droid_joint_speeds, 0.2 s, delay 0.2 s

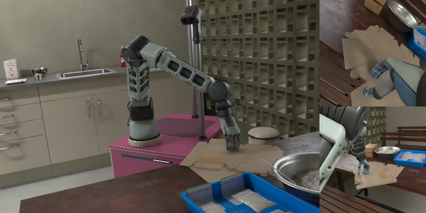R joints -30 40 51 97 133 -47 -125, 531 542 25, -29 -20 -93, 63 69 -35, 35, tips 13 16 104, 18 63 105, 4 63 105, -10 65 102, -23 67 92. Camera 1699 931 478, -83 -51 -22, -50 86 -8

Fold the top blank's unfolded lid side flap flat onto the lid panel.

[-0.01, 0.06, 0.01, -0.10, 0.04, -0.10, -0.05, 0.52, 0.000, 0.000, 0.000, -0.001, 0.006, 0.004, -0.005, 0.006, 0.002, 0.000, 0.000, 0.000, 0.000, 0.000, 0.000]
